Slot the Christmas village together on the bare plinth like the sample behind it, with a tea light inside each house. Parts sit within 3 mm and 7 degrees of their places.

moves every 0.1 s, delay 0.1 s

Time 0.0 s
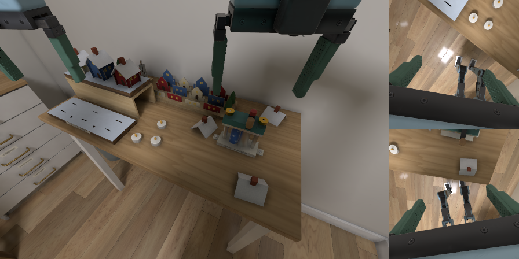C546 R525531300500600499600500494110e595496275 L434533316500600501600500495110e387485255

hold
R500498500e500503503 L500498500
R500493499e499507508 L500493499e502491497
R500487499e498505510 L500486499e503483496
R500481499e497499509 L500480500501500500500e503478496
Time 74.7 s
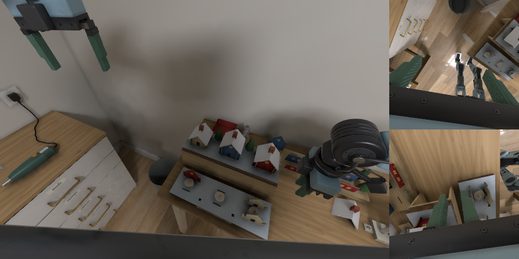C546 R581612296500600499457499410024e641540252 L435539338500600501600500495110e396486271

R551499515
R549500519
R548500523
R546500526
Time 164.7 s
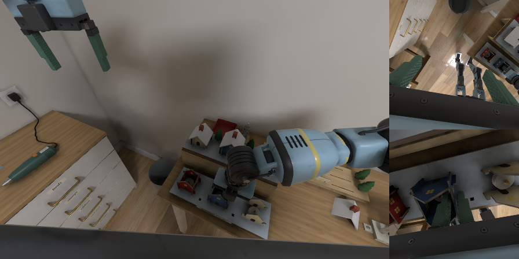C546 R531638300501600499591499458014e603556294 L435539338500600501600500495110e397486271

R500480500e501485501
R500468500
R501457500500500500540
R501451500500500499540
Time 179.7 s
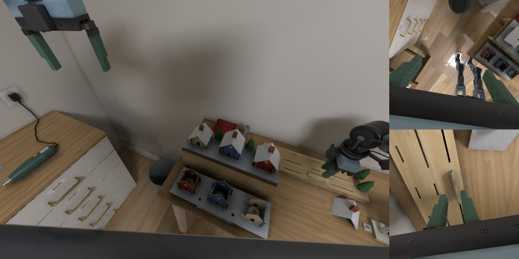C546 R626635322500600500457500410024e640546255 L435539338500600501600500495110e397486271

R499513498499500501500
R499518498
R499519500
R500518500
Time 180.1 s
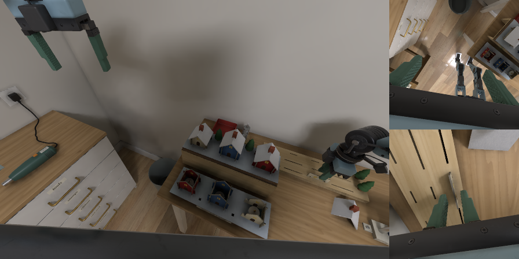C546 R626641321499600499457499410024e640547256 L435539338500600501600500495110e397486271

R500515500
hold
R500503500
hold
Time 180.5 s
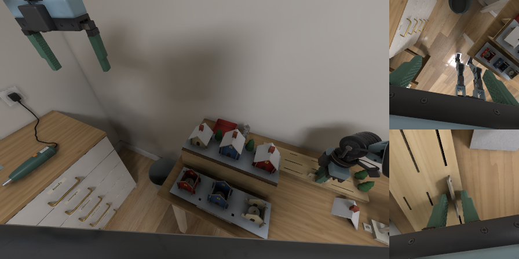C546 R626646321499600499457499410024e639550258 L435539338500600501600500495110e397486271

R500500500500500500476
hold
hold
hold
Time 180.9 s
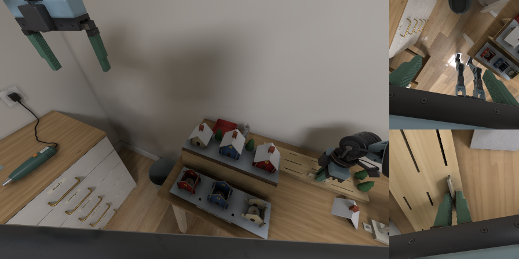C546 R626646321499600499457499410003e639550258 L435539338500600501600500495110e397486271

hold
hold
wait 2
R500492500
R500481500500499500500e503490495
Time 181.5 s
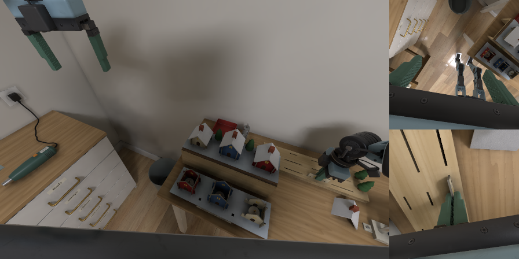C546 R626646321499600499457499410002e639550258 L435539338500600501600500495110e397486271

R498469498500493500500e505486491
R494460496500486500500
R487457491500482499500
R479458486500480499500
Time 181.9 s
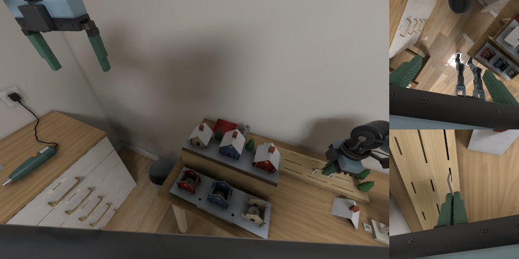C546 R624631320500600500471500404002e641545254 L435539338500600501600500495110e397486271

R471466480499479500500
R465475477499479500500
R461484475499480500500
R459490473499480500500
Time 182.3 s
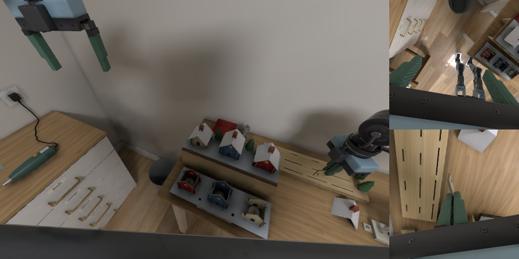C546 R611617311501600500502500400002e644541246 L435539338500600501600500495110e397486271

R458495472500479500500
R457498473500479500500e498496506
R455500474499479501500e496494513
R455500477500479501500
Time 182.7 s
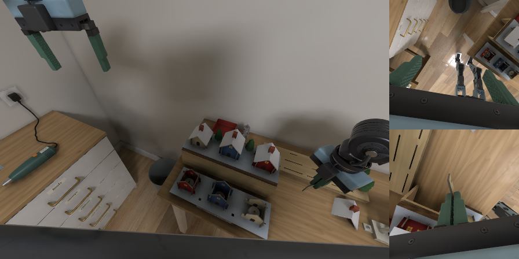C546 R592615299501600500533499406002e644541246 L435539338500600501600500495110e397486271

R453500479500479501500
R452501483500480500500
R450501489499479500500
R449501495499479500500e470493550
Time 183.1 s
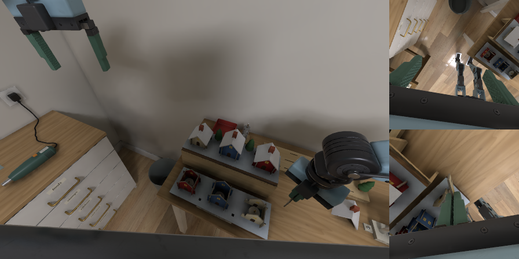C546 R572615291501600500561499420002e639539257 L435539338500600501600500495110e396486271

R450504501500480501500e464494550
R452509506500480501500
R462522506500480501500
R474530506501482501500
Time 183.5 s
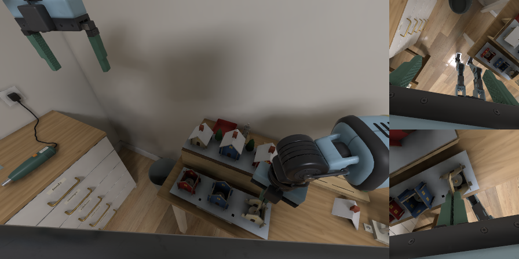C546 R551618292501600500582499443002e624537279 L435539338500600501600500495110e397486271

R487530503500487500500
R495522501500493500500
R499512500
hold
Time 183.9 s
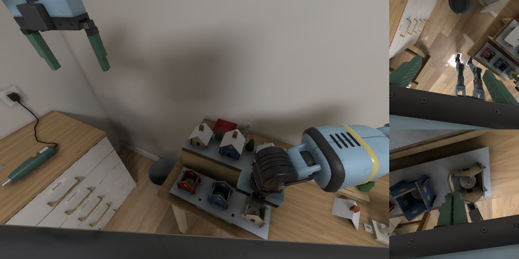C546 R545629293501600500590499457002e616544287 L435539338500600501600500495110e397486271

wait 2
R501501500
R502503499
R502505499
R502506499
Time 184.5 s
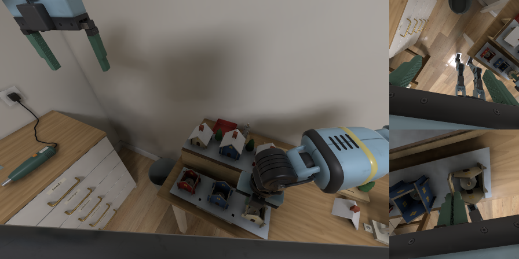C546 R546630293500600500590500457002e616545287 L435539338500600501600500495110e397486271

R502506499
R501505500
R501505500
R501506499e498500501
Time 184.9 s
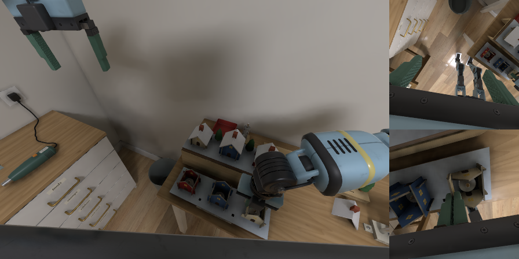C546 R547633292500600500590500457002e616547286 L435539338500600501600500495110e397486271

R500506499
R500505500
R501506500
R500506500
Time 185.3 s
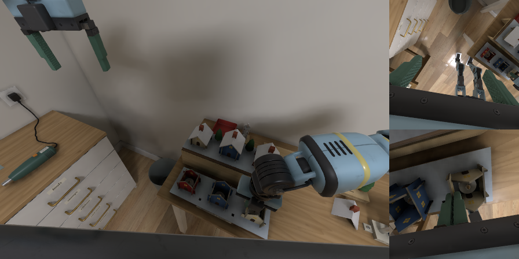C546 R547635292501600500590499457002e615547287 L435539338500600501600500495110e397486271

R500506500
R500505500
R500505500
R500506500
